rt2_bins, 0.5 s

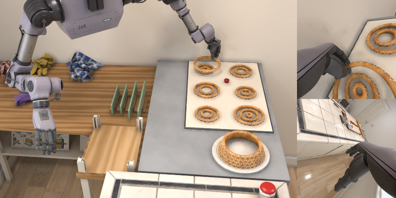R 360 -379 252, 0 -29 -96, 100 0 0, 96, tips 15 -12 123, 26 105 124, 5 106 125, -16 106 122, -40 102 103. L -21 795 69, 4 -11 -99, 33 -94 12, 9, tips 15 -35 123, 22 -60 124, 5 -59 124, -12 -43 56, -28 -40 51. Base. Camera 1524 -597 1253, -70 41 -59, 53 85 -3

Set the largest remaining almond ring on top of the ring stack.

0 128 128 128 128 128 128 0 128 128 128 128 128 128 128 128 128 128 128 128 128 128 128 212 99 136 126 127 85 255 128 128 128 128 128 128 128 128 128 128 128 128 128 128 128 128 128 128
